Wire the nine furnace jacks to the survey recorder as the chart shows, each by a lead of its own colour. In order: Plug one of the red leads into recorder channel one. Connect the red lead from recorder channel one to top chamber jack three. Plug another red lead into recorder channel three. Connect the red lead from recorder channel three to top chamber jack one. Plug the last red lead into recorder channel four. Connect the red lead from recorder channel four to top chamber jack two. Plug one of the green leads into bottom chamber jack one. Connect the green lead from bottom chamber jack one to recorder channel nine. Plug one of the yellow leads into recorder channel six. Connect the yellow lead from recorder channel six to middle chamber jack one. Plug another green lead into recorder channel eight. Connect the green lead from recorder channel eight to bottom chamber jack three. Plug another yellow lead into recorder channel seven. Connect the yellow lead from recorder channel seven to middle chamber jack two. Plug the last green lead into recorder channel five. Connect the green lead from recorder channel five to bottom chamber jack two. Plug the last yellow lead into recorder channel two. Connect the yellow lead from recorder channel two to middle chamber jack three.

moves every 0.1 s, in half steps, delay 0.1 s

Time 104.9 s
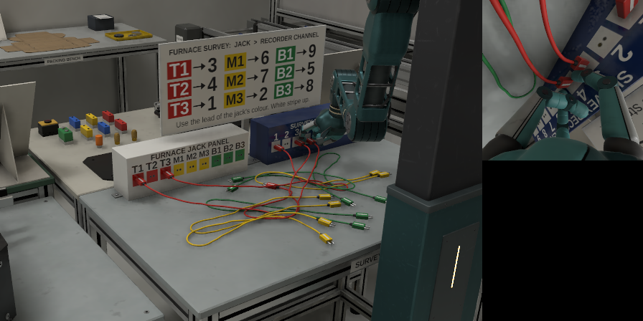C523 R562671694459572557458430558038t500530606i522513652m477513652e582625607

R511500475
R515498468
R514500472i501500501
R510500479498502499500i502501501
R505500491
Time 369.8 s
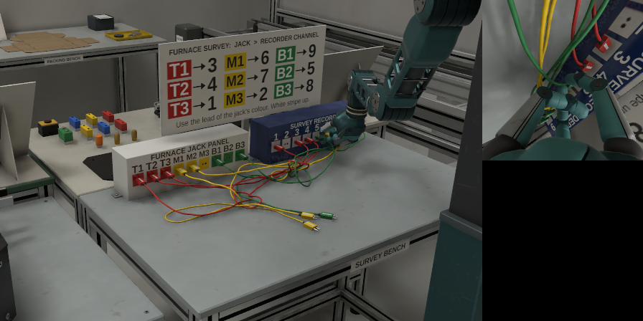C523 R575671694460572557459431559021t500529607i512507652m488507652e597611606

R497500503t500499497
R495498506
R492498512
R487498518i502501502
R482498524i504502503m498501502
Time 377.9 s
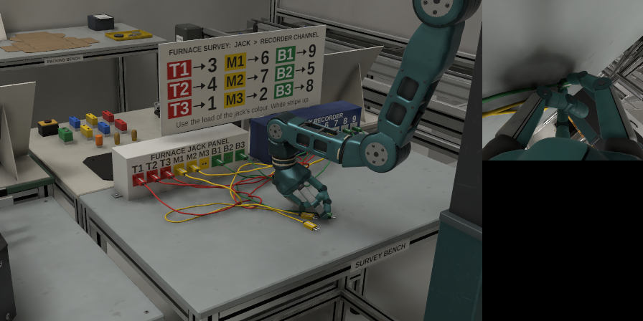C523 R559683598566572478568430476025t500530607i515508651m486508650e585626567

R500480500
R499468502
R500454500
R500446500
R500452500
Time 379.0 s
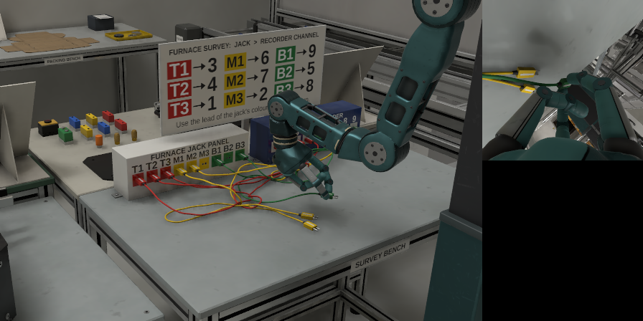C523 R559669598566572478568430477025t500530607i515508651m486508650e585626568

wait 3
R492496503500492500500
R485492508502480501500
R475486513503464503500
R466482518505450504500
R459478523506440502500
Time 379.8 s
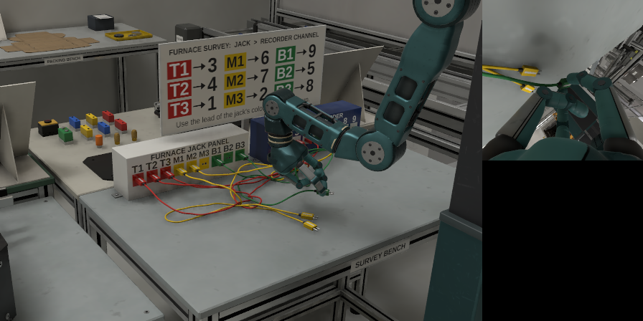C523 R554667601568573495572432492025t500530607i515508651m486508650e582625567

R458478524506434502500
R458480527506432502500
R458482527504432501500
R459484528504432498500
R461488530504430498500
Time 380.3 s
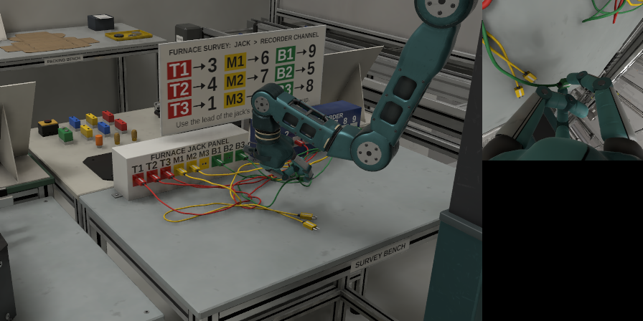C523 R543662609558573537566432531025t500530607i515508651m486508650e579625566

R462492531504430498500
R464494529504430498500
R464496529503432497500
R465500531503432497500
R466502534503430497500
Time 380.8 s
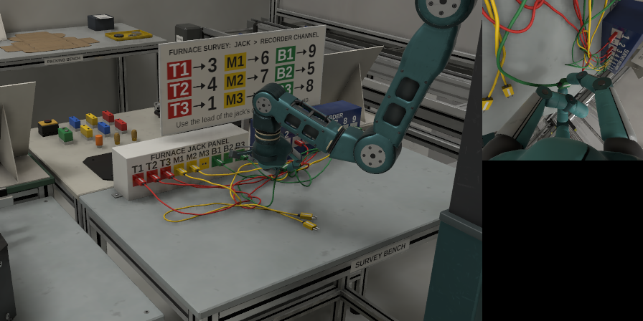C523 R533660618527570566535429561025t500530607i515508651m486508650e581625564

R466506536501430496500
R466508536502430494500
R467510538501430496500
R466512539500430494500
R465512541498432493500
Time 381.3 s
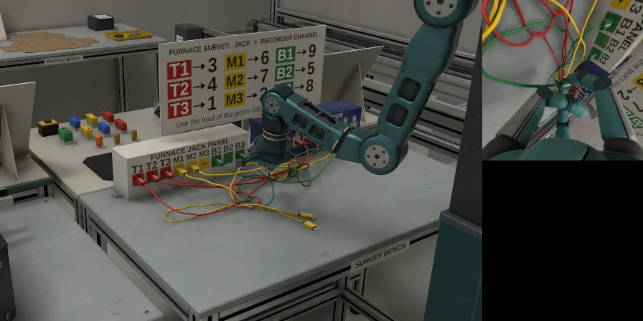C523 R523663627486570571491428569025t500530607i515508651m486508650e584626566

R463514542497436495500
R463518545497444495500
R462522549498458496500
R461524551500474497500
R465522546498488499500
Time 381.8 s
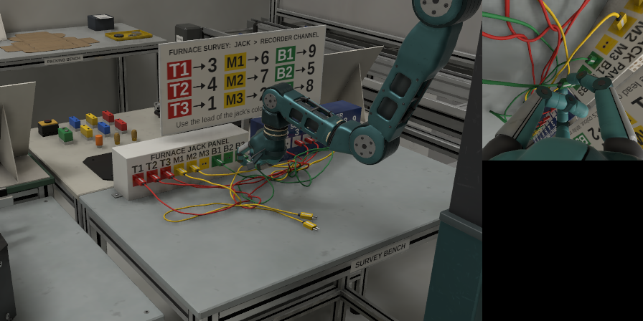C523 R514667638462572558461430560025t500530607i515508651m486508650e580624572

R470518540
R479512530
R487506518
R493502508
hold
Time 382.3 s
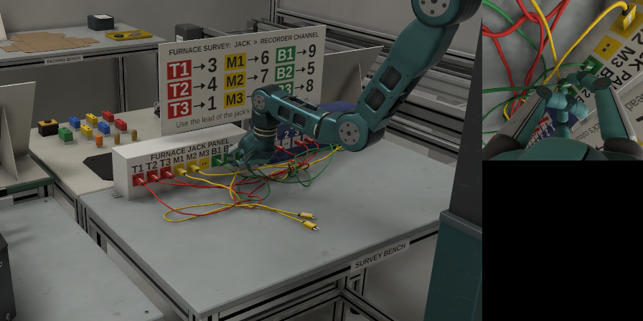C523 R507671646460572557459431559025t500530607i515508651m486508650e573619580

hold
hold
hold
hold
R499500504
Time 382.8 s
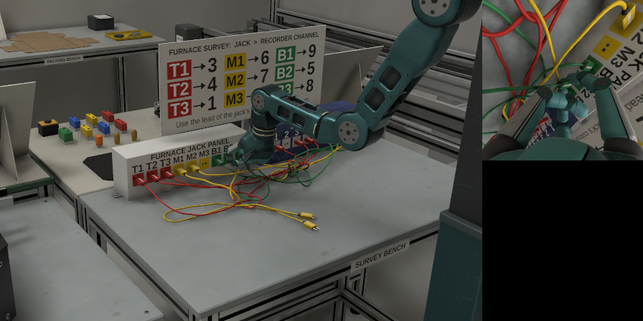C523 R507671646460572557459431559025t500530607i515508651m486508650e573619580

R495500509
R490500515
R486500519500498500500
R487500521
R489500519
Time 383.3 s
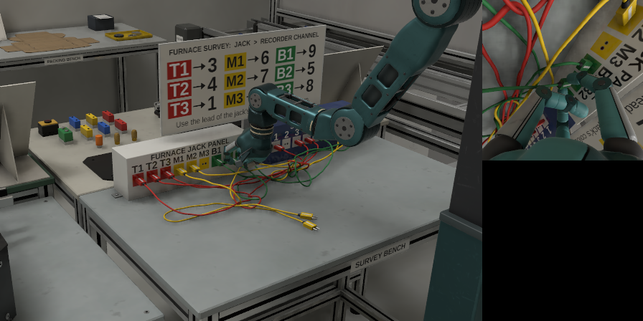C523 R505671650460572556458431559025t500530607i515508651m486508650e570617583

R488500516
R487500518
R486502519
R484502521
hold
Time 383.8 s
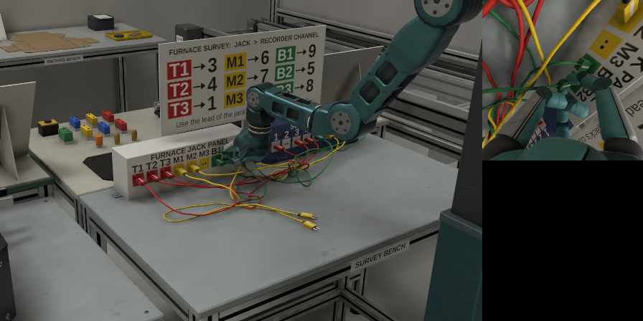C523 R504671650460573556458432559025t500530607i514508650m486508649e568615585

hold
R487500515
R491498511t500500499
R499498502
R504498493
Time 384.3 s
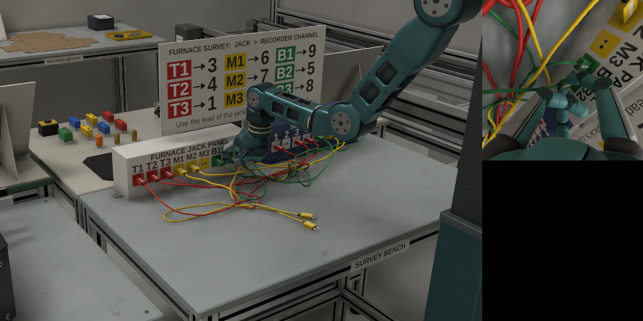C523 R505671650460572556458431559025t500530606i514508650m486508649e569616584

R508500488
R509500487
Rt500500501
R504498495
hold
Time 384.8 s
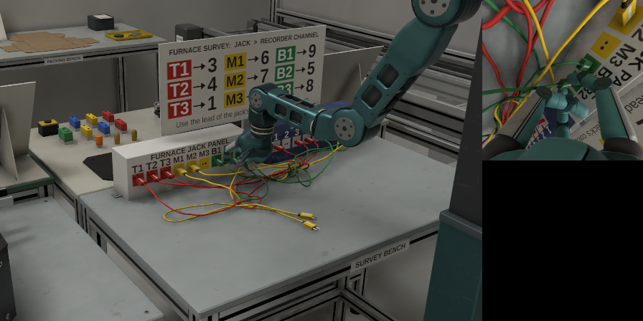C523 R506670648460572556458431559025t500530606i514508650m486508650e571618582

hold
hold
hold
hold
R499498502
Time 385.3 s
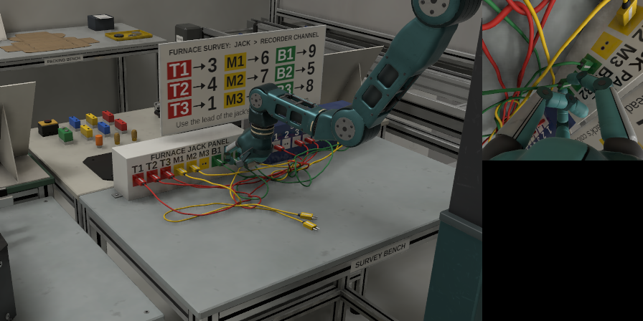C523 R506671648460572556458431559025t500530607i514508650m486508650e571618582

R495498506
R492498512
R491500513
R490500515
R491502513
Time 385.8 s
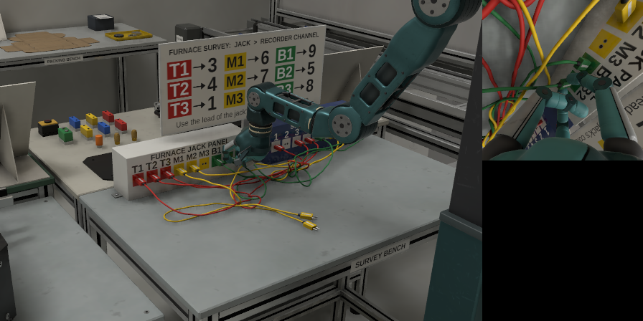C523 R504671650460573556458431559025t500530607i514508650m486508650e569616584

R491500513
R491502513
hold
hold
hold
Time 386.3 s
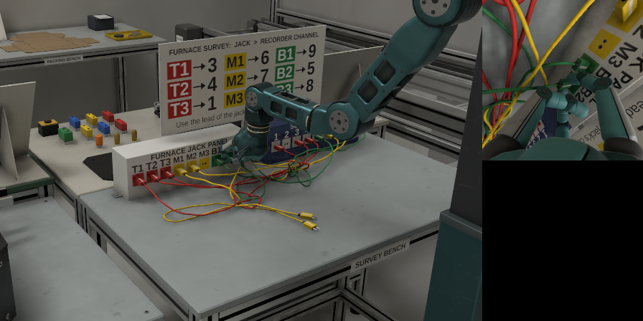C523 R504671651460573556458431559025t500530607i514508650m486508649e568615585

Ri507504499m493504499
hold
Ri507504498m493504498
Ri509505500m492505500
Ri504502503m497502503
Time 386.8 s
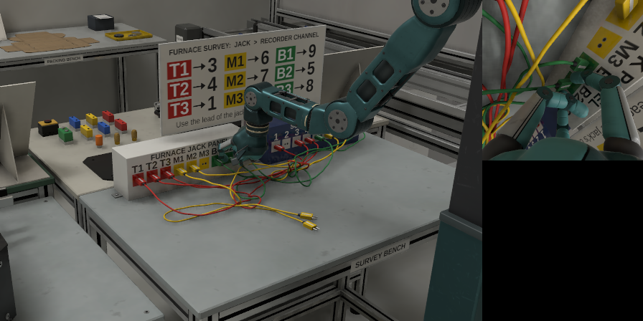C523 R503671653460572556458431559035t500530607i521512648m480512647e568615586

Ri500500503m500500503
R503500500i496498503m505497503
Ri495497502m505497502
Ri498499501m503498502
Ri501500500m498501503
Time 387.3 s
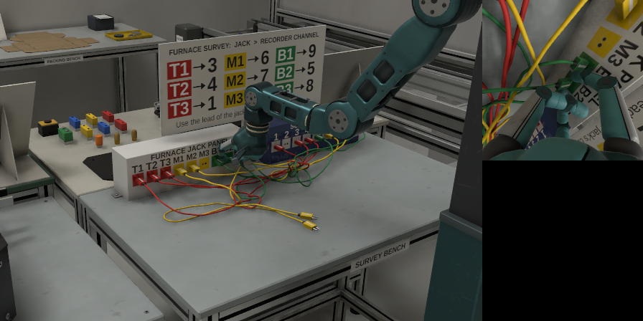C523 R503671652460572556458431559033t500530607i520512652m482510651e568615586

Ri502501499m494504502
Rm490506500
Rm493504498
R505500497m493504498
R509500489i502501500m493504498
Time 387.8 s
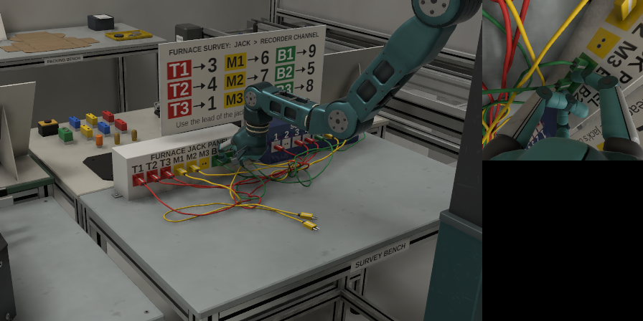C523 R503671652460572556458431559037t500530607i521512651m477513650e568615586

R517502478500502500500i501501500m494504500
R521500470m496503502
R521500473m500500503
R513500482502500501500m506497502
R505500491502500501500i500500501m505497503
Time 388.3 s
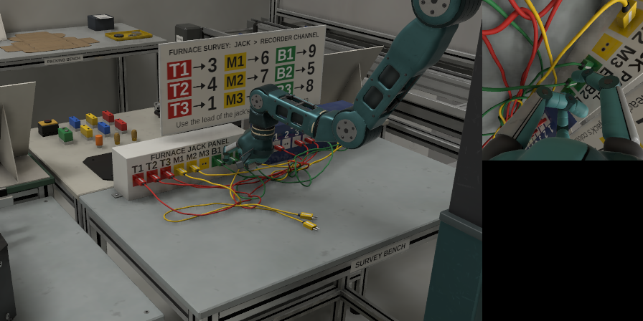C523 R507671646460572557459430559039t500530607i522513651m476514651e572619581

Rm502499501
hold
hold
Ri492495501m508495501
hold
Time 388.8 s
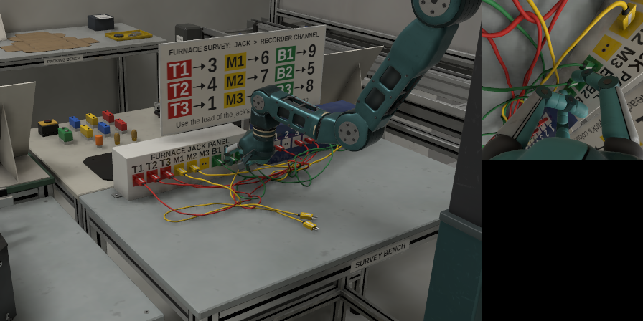C523 R507671646460572557459430559035t500530607i521512653m479512653e573619580

Ri491495500m508495500
hold
hold
hold
hold
hold
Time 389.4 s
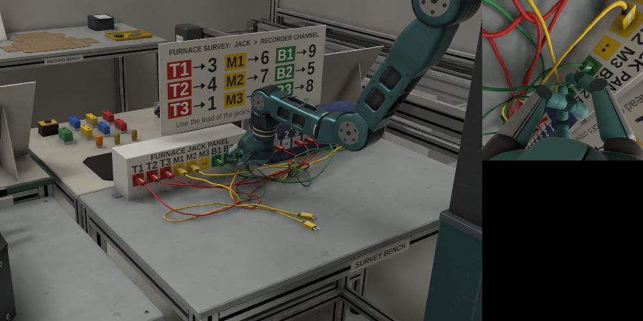C523 R507671646460572557459430559022t500530607i512507653m487507653e573619580

hold
Rt500500499
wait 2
R499498504
R496498507t500500501
R492498512
R486498517
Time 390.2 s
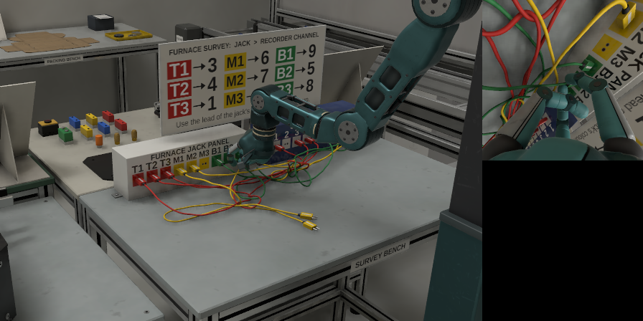C523 R507671646460572557459430559021t500530606i511507652m488507652e572619580

R482498521i503502501
R478496526t500499498i506503503m496502502
R478496528i509505504m493504503
R482498524i511506505m490506504
Ri513507506m488507506
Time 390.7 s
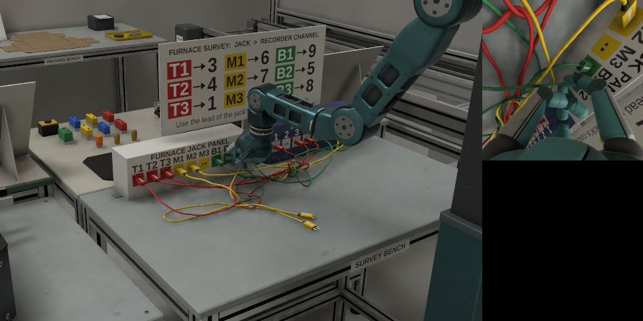C523 R506671648461573556458431559017t500529605i509505651m491505651e570617583

hold
hold
R484498518
R488498514
R495492503
R504484493
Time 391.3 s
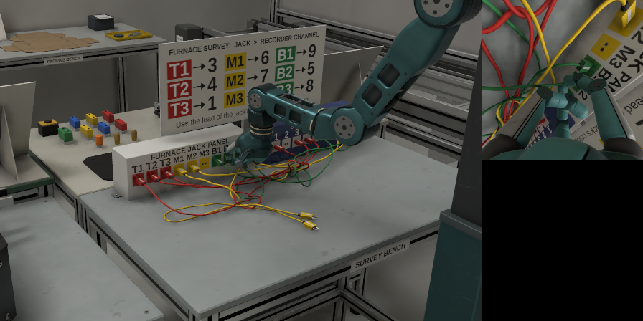C523 R506671648461572557458431559018t500529605i510506652m490506652e571618582

R514472478502508501500t500500498i501501500m499501500
R524466463500518500500
R532466448500534500500t500500499
R533470444500548500500t500500501i497498499
R533478444500562500500
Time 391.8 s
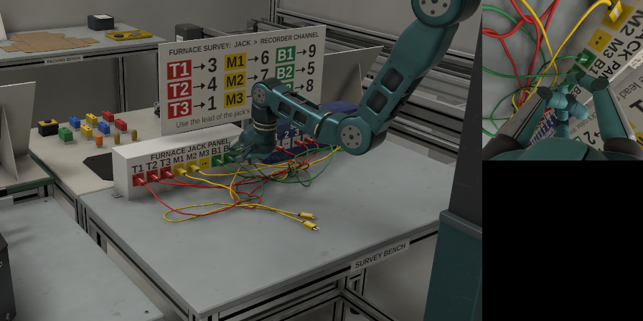C523 R511663640470572563469430565023t500529603i513508653m487507653e575622574

R529482448500570500500t500501502
R528486450500572500500t500501502
R529488451500574500500
R531492452500574500500t500500501
R532494454500574500500
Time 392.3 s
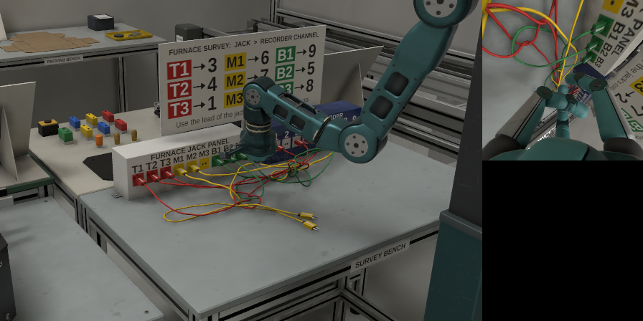C523 R520659626512572569513430571022t500530606i512507652m487507653e572622570

R532498454500574500500t500499498
R532500457500574500500
R531504458500574500500
R533508459500574500500
R535512459500572500500t500500501
